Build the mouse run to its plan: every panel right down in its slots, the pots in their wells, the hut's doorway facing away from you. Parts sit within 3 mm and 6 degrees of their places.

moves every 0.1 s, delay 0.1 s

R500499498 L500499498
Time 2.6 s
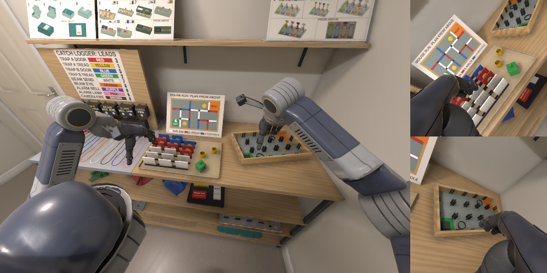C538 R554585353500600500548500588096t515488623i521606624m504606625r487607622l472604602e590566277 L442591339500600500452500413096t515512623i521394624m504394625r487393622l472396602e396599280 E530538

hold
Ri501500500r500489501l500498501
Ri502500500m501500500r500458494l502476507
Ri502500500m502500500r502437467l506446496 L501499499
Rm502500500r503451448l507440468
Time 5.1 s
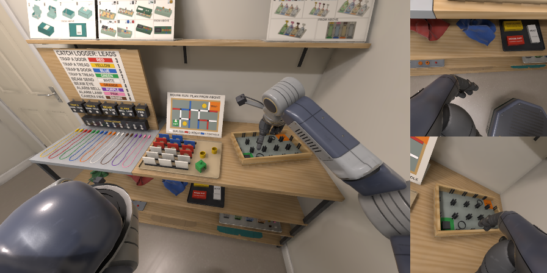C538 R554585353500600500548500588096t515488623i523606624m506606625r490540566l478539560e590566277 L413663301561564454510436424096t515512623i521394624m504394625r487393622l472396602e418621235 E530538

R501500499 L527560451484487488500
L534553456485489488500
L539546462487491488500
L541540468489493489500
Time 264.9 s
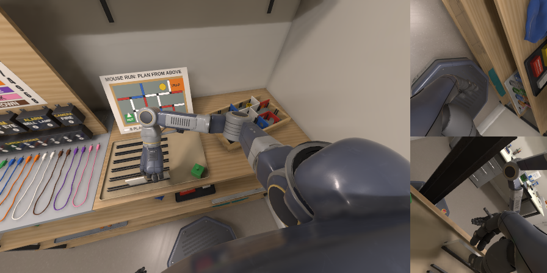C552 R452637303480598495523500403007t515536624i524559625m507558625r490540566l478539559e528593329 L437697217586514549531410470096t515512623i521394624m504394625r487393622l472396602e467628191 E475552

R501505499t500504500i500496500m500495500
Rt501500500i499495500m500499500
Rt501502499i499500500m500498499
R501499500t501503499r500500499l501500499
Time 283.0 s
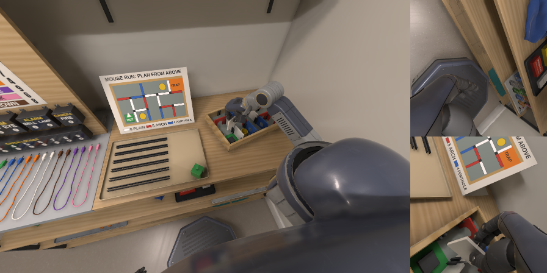C552 R535618367514598514430500572004t514537624i523556625m506555625r491541564l479539558e597601294 L437696217586514549531410470096t515512623i521394624m504394625r487393622l472396602e467628191 E475552

R532500520500522499500e501498500
R523501514501516499500e500499500
R513501508501510499500
R506500503500505500500
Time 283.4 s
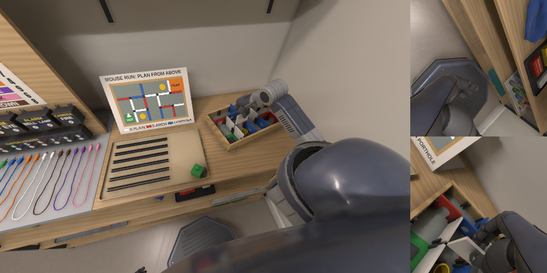C552 R546620374518598510451500587004t514537624i523556625m506555625r491541564l479539558e597601294 L437697217586514549531410470096t515512623i521394624m504394625r487393622l472396602e467628191 E475552

hold
hold
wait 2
R499499499
R498499499
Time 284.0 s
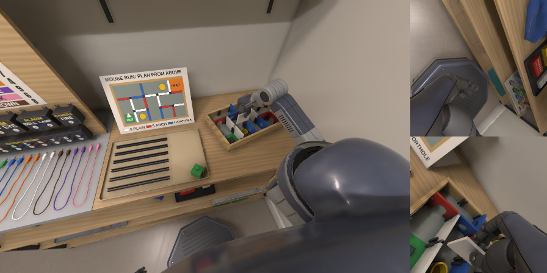C552 R546619374518598510452500588004t514537624i523556625m506555625r491541564l479539558e597601294 L437697217586514549531410470096t515512623i521394624m504394625r487393622l472396602e467628191 E475552

hold
R499499498
hold
hold
R499500499501498501500
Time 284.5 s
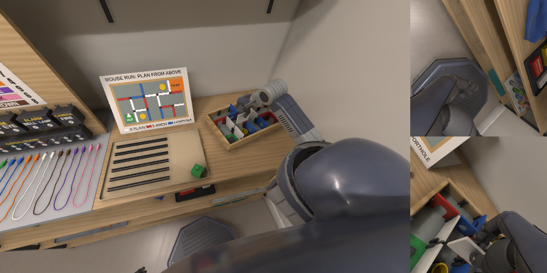C552 R546619374518598510452500588004t514537624i523556625m506555625r491541564l479539558e597601294 L437697217586514549531410470096t515512623i521394624m504394625r487393622l472396602e467628191 E475552

R499500499502496502500
R499502499502496502500
R499504499
R499506499500500499500
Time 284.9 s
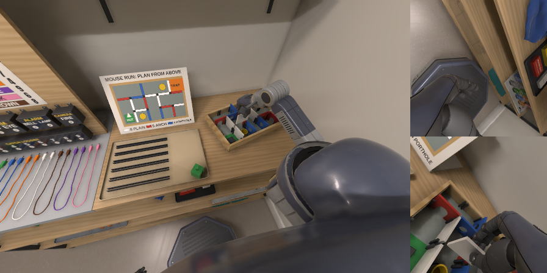C552 R545621374515598513448497585004t514537624i523556625m506555625r491541564l479539558e597603292 L437697217586514549531410470096t515512623i521394624m504394625r487393622l472396602e467628191 E475552

R499507499501500498500
R498508498502500497500
R498508497503500496500
R498505498502500497500
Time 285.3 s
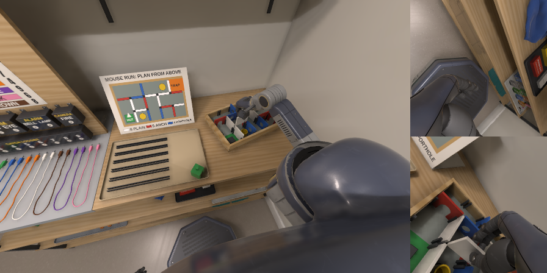C552 R545624374519597514448498585004t514537624i523556625m506555625r491541564l479539558e596605291 L437697217586514549531410470096t515512623i521394624m504394625r487393622l472396602e467628191 E475552

hold
hold
Rt501503499
hold
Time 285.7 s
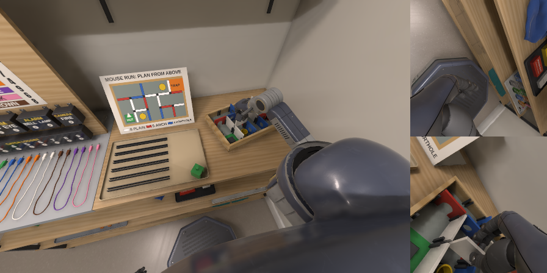C552 R545625374520597516448497585004t514537624i523556625m506555625r491541564l479539558e596605291 L437697217586514549531410470096t515512623i521394624m504394625r487393622l472396602e467628191 E475552

R500500499500500499500
R500500499501500498500
R500501499
R500502498501500499500
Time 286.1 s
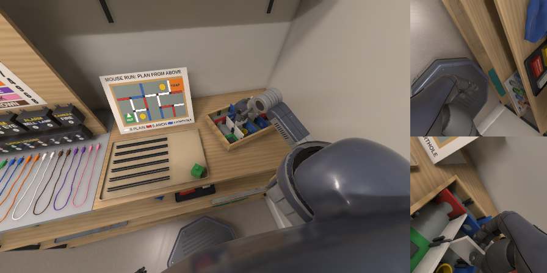C552 R545625374522596516448498585004t515537624i523556625m506555625r491541564l479539558e596605291 L437697217586514549531410470096t515512623i521394624m504394625r487393622l472396602e467628191 E475552

R500503498
R499503499
R498503499
R498501498
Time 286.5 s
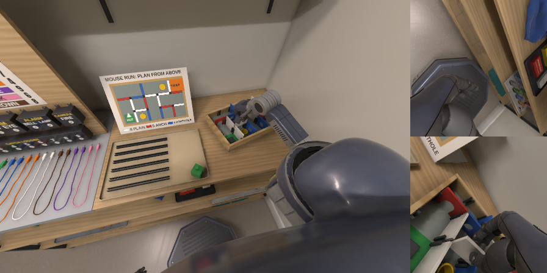C552 R545627374523596517448498585004t515537624i523556625m506555625r491541564l479539558e595606290 L437697217586514549531410470096t515512623i521394624m504394625r487393622l472396602e467628191 E475552

R499500499499500502500
R501500500498500504500
R502502500498500504500e503499498
R502504500
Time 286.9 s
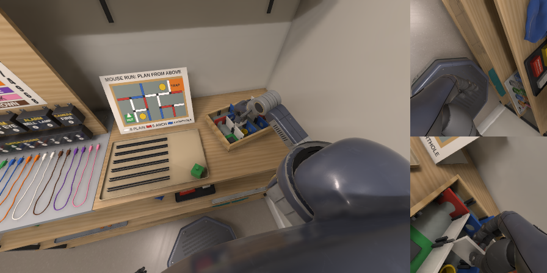C552 R545627374519597515448497585004t515537624i523556625m506555625r491541564l479539558e596606289 L437697217586514549531410470096t515512623i521394624m504394625r487393622l472396602e467628191 E475552

R502506500499500502500
R501508499499500502500
R501510499499500502500
R501512500
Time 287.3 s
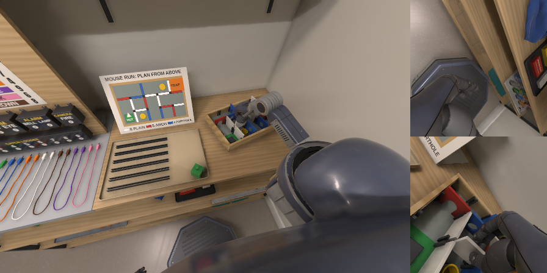C552 R545630374516598513448497585004t515537624i523556625m506555625r491541564l479539558e595608288 L437697217586514549531410470096t515512623i521394624m504394625r487393622l472396602e467628191 E475552

R501511500
R500509499
R500507499
R500505499
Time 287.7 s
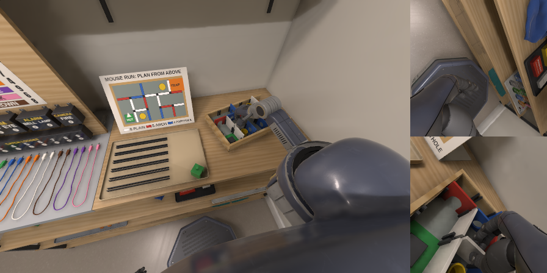C552 R545635374516598513448497585004t515537624i523556625m506555625r491541564l479539558e594610286 L437697217586514549531410470096t515512623i521394624m504394625r487393622l472396602e467628191 E475552

hold
R500500499
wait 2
Rt500501500m500499500
Rt500499500i500499500m500499500
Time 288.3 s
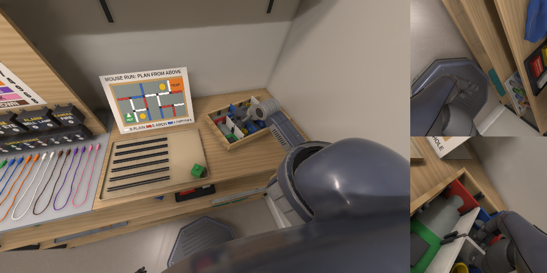C552 R546636375516598513448497585004t515537624i523556625m506555625r491541564l479539558e594610286 L437697217586514549531410470096t515512623i521394624m504394625r487393622l472396602e467628191 E475552

Rt500498500i500502500m500502500
Rt500497500i500504500m500503500
Rt500496500i500505500m500505500
Rt500492500i500509500m500510500r500500501l500500501
